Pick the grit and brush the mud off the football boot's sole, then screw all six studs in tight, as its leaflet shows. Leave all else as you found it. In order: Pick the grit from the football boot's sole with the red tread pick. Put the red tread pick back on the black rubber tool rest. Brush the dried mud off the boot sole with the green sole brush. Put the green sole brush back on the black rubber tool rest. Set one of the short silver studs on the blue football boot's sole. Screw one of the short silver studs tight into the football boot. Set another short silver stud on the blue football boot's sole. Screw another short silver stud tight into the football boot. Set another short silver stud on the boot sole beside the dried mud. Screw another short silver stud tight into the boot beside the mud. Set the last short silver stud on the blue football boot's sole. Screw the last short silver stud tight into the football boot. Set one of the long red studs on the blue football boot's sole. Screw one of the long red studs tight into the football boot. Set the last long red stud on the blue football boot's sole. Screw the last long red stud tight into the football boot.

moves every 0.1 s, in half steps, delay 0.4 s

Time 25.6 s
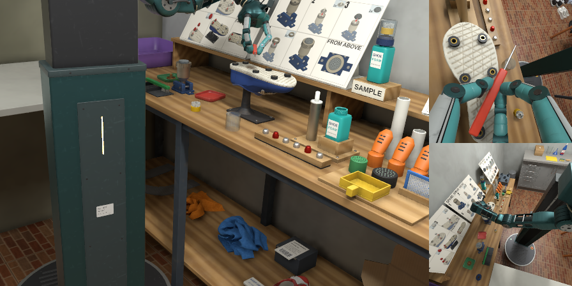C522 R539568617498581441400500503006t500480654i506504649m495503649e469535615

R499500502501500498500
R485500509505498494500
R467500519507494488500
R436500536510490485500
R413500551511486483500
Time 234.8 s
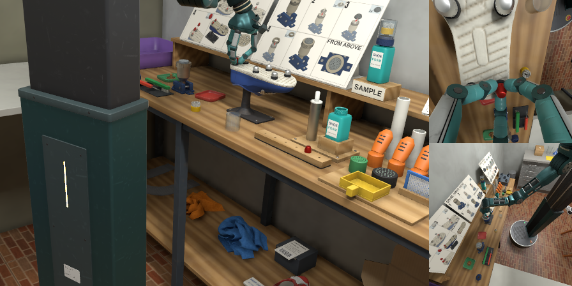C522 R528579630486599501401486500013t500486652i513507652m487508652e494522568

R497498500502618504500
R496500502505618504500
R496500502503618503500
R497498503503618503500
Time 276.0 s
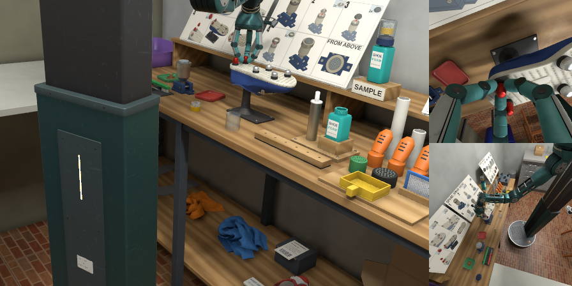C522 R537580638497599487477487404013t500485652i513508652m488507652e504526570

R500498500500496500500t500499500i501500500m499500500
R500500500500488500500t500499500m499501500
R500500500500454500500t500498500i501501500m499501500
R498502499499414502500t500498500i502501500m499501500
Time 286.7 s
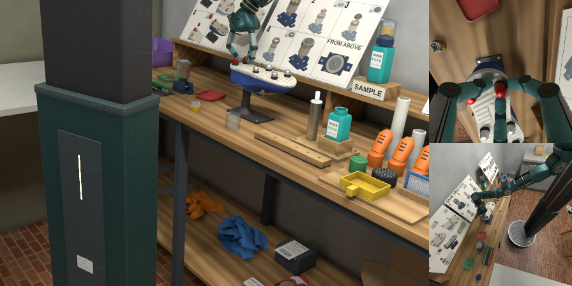C522 R536580638510599500599490497028t500478652i519511652m481511652e515505582

Rt500504500i497498500m504498500
Rt500504500i496498500m504498500
Rt500504500m504498500
Rt500504500i496498500m502499500
Rt500499500i496498500m500500499
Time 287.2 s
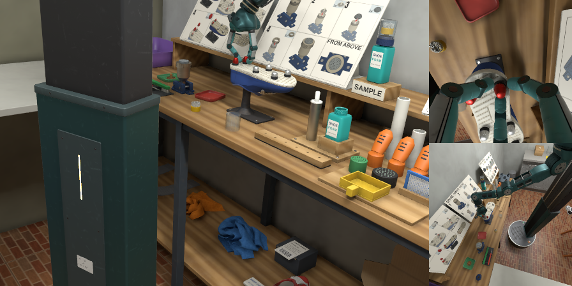C522 R536580638510599500599490497021t500481652i517510652m484510652e515505582

Rt500501500i499500500m502499499
Rt500509496i490494494m512493494
Rt500516492i483490489m520488489
R500500500500522500500t500516492i482490489m520488488
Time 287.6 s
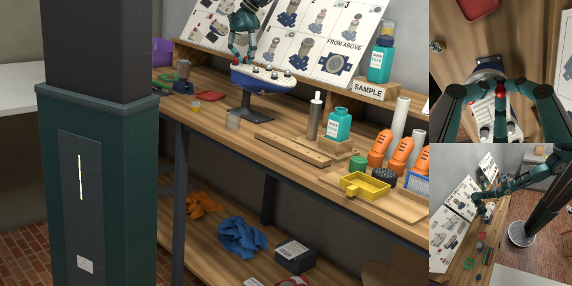C522 R536580638510599500599490497016t500484653i514508653m485509653e515505582

R502500501500560503500i483490489
R503500500501590506500
R503500500503600505500
R503500500505602504500t500516491i481489487m521487486
R501500498506602505500t500518490i478488485m524486484
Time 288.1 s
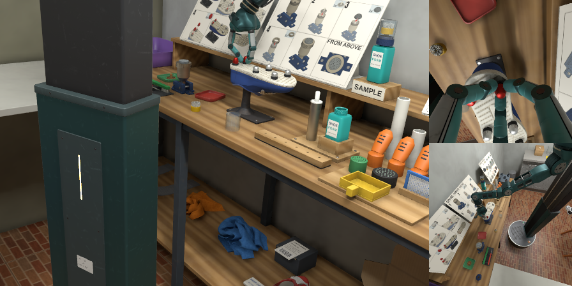C522 R536580638510599499598490486012t500486652i512507652m487508652e514506581

R501500498507600503500t500520488i476486483m526485482
R500500500506602502500t500518490i479488486m523486485
R498500499504602501500t500514493i484491490m518489489
R497500500506602499500t500516491i481489488m521487487
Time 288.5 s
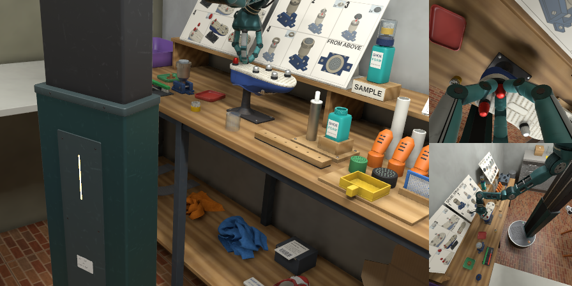C522 R537580638504600496565494424012t500486652i512507651m487508652e511519573

R496500502506580499500t500519489i480488486m523486484
R497500503504542498500t500521488i477487484m526484482
Rm526484481
Rm526484482
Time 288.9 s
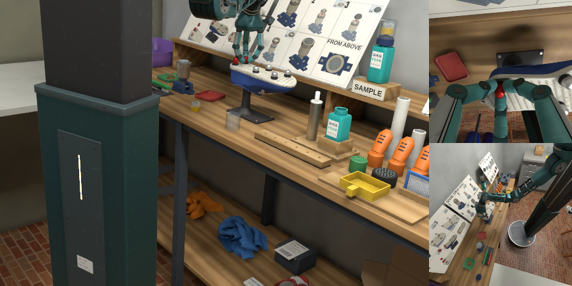C522 R537580637500600498498498400012t500485652i511506651m487508652e504529565

Rm526484482
Rt500510495i488493493m514491492
Rt500499500i499500500m501500500
Ri501500500m499500500
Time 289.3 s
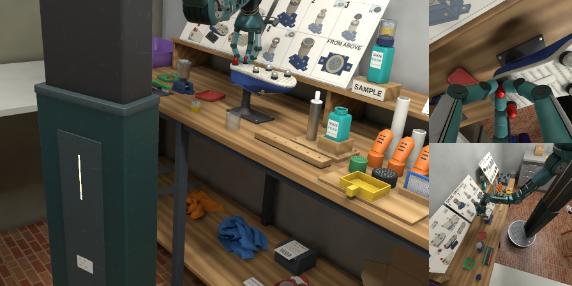C522 R537580638500600501471501404011t500486652i511506651m487508652e501532563

Rt500498500i501501500m499500500
R497496500t500498500i501501499m499500499
R498486499t500497500i501501499m499501499
R498466499501494498500t500492500i507504499m493504499
R498440499505480491500t500487500i513508500m489506500
R487430484511460480500t500483500i516509501m486508500
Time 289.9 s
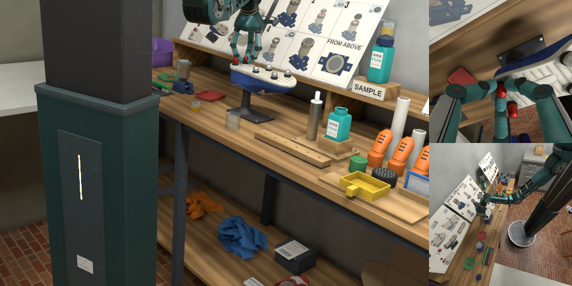C522 R537579638500600501471501404017t500484652i514508652m484509653e500532563

R467438458518436468500t500486500i513507501m488507500
R450456434521418461500
R443470421519412457500
R438478414518412455500
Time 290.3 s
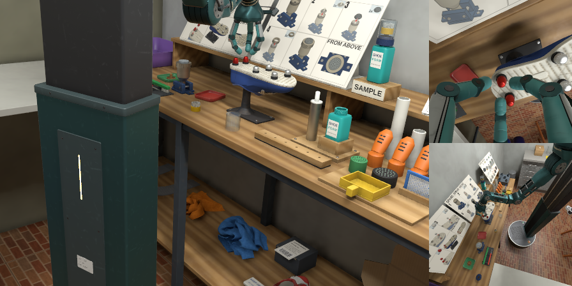C522 R537570638505600504481505402037t500473652i523513652m477513652e500532563

R436482413519414454500
R438484414521416455500
R438484414522422456500
R446486426522436463500
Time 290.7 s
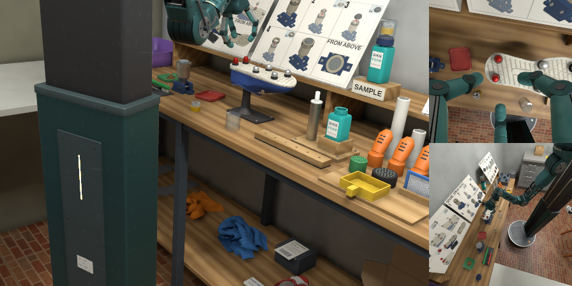C522 R527561625525593527540515410059t500462652i533519652m467519652e492542547

R460490445517456475500
R477496468508474486500
R490500490
hold
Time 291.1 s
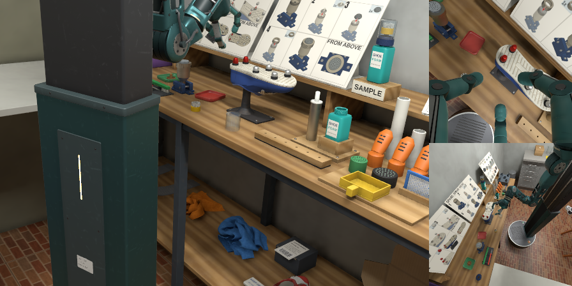C522 R514557608529577557586505449059t500462652i533519652m467519652e480549524

R502500501
R501500498500500500500
hold
R498500499
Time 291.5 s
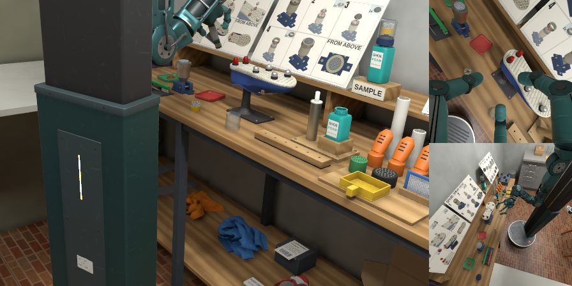C522 R509555603526571566593500463059t500462652i533519652m467519652e474549515

hold
hold
hold
hold
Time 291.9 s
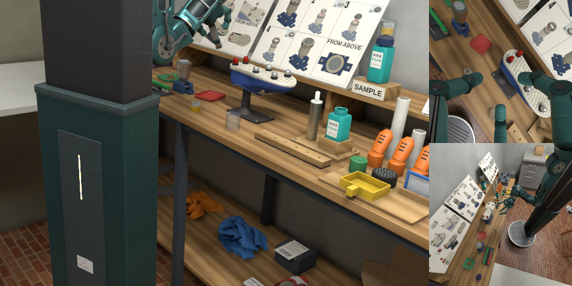C522 R510555602526571566593500463059t500462652i533519652m467519652e474549515

hold
hold
hold
hold
hold
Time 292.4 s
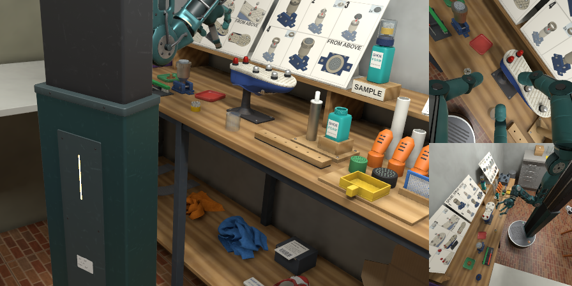C522 R510556603526571566593500463059t500462652i533519652m467519652e474549515

hold
hold
hold
hold
